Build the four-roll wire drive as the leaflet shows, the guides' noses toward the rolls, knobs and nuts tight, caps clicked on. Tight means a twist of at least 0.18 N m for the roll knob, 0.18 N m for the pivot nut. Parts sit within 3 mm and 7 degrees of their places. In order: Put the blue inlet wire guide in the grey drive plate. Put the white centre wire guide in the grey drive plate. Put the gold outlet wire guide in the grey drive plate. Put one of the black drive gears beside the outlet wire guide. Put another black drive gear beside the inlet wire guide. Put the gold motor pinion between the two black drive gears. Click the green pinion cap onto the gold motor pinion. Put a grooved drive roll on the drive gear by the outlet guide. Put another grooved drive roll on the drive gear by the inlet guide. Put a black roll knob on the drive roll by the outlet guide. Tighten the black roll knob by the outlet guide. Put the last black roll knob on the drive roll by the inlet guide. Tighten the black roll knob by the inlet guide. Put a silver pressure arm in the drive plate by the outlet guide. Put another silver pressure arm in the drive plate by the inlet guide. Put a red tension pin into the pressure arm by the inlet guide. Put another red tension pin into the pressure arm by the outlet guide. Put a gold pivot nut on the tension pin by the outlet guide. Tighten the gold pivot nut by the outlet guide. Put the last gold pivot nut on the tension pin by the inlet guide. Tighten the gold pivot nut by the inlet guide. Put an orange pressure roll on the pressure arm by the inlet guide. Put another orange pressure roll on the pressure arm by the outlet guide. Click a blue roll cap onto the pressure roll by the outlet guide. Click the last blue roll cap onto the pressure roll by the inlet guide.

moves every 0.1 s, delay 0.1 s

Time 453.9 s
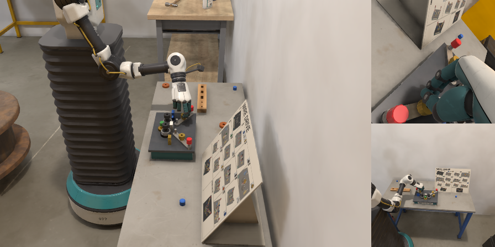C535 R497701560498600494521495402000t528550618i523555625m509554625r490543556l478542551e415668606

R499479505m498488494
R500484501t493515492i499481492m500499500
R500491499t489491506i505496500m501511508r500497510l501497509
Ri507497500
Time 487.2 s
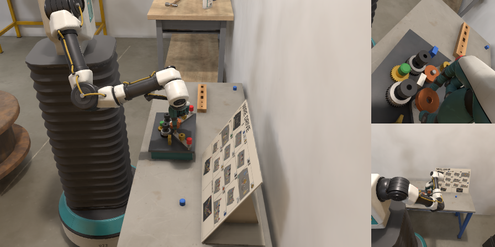C535 R488696535499600500506501600021t515521624i515570626m506545563r490542556l478542551e412654517

R501504502
R500504501
R500504501
R499504501
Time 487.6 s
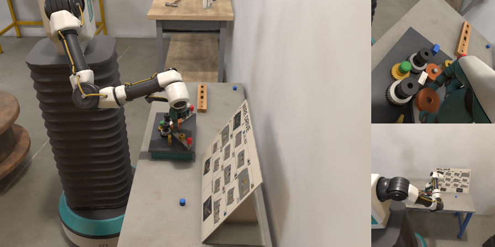C535 R488699535499600500506501600021t515521624i515570626m506545563r490542556l478542551e412655518

R500504501
R499504501
R500504501
R499505501
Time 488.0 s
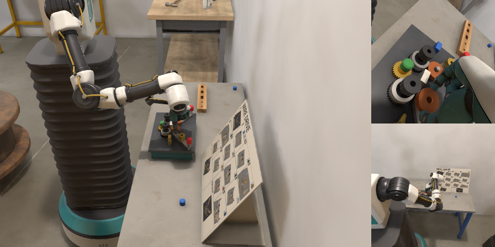C535 R488701535499600500506501600021t515521624i515570626m506545563r490542556l478542551e413656520

R500505501
R500505501
R500504501
R499504501
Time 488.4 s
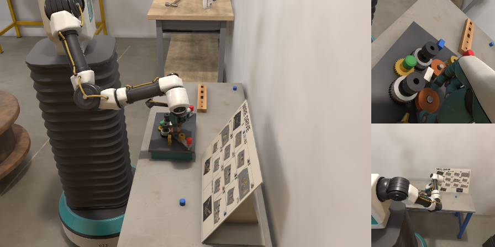C535 R488704535499600500506500600021t515522624i515570626m506545563r490542556l478542551e413657521

R499504501
hold
hold
R500498501
hold
